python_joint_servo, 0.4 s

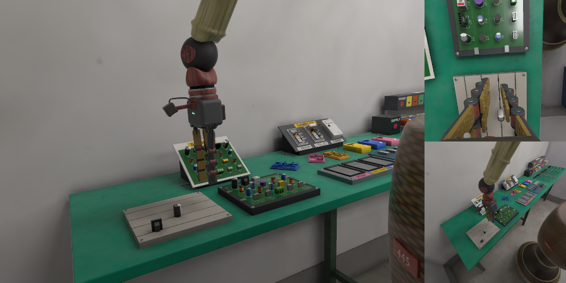R joints 30 21 39 89 -1 31 122, 503 -277 893, -1 0 -100, -48 88 0, 20. Torso joints 287. Base. Camera 438 401 1111, 8 -98 -20, -100 -6 -7
arm.servo_j([0.527, 0.365, 0.678, 1.550, -0.011, 0.549, 2.127])
arm.gripper.move(0.020)
torso.move(0.287)
base.move(0.000, 0.000, 0.000)

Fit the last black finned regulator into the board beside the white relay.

arm.servo_j([0.354, 0.430, 0.648, 1.472, 0.001, 0.588, 2.312])
